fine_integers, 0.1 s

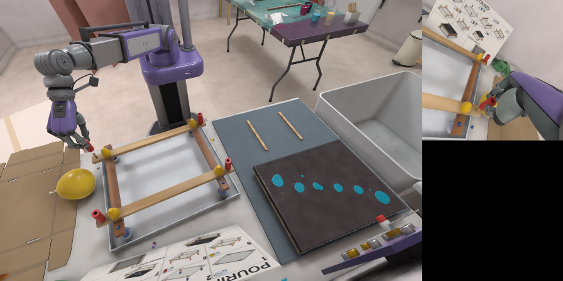R 641 -333 176, 0 1 -100, 97 -26 0, 10, tips 15 35 121, 23 60 122, 6 60 122, -8 28 65, -17 31 57. Base. Camera 1147 -75 639, -62 19 -76, 32 95 -3
64115,-33261,17577,-24849,-19122,-33,1037,1542,3484,12137,2331,6045,12245,608,5996,12241,-784,2813,6500,-1695,3111,5685,0,0,0

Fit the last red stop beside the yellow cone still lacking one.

64101,-33495,16598,-24890,-19139,16,0,1756,5161,11487,2163,5051,11966,524,5090,11867,-795,2815,6378,-1653,3125,5754,7,11,0
